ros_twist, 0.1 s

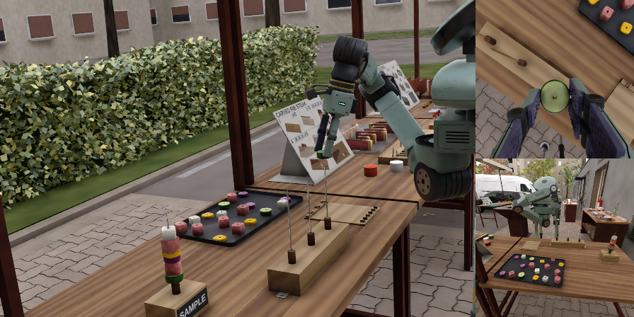R 473 172 1093, 24 17 -96, 58 -82 0, 34. Base. Camera -79 1475 1437, 52 -82 -24, -86 -51 -9

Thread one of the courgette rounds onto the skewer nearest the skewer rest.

twist: {linear: {x: 0.002, y: -0.001, z: -0.050}, angular: {x: 0.00, y: 0.00, z: 0.00}}
gripper: {position: 0.030}
cmd_vel: {linear: {x: 0.000, y: 0.000}, angular: {z: 0.00}}
